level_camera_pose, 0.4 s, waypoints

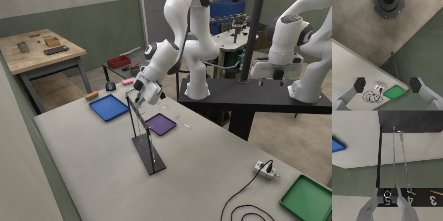R -152 462 717, -59 76 -28, 43 0 -90, 13. L 467 462 803, 0 100 0, 99 0 -15, 80. Camera 696, -4 59 81, 100 6 0
R462615429441576472543500410013 L617615451500600500599500485080

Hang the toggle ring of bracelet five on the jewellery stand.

R460616428441576472543500410010
